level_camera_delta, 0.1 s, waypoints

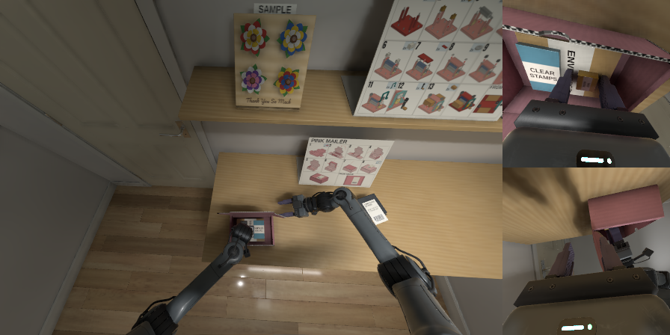R 150 832 192, -81 58 0, 1 0 -100, 49. L -34 914 106, 0 98 19, -100 0 0, 51. Base. Head 0 63. Camera 946, 0 89 45, 100 0 0

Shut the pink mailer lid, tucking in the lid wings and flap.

R496495489497506498501 L499508499500501499499 B500499500 E498500
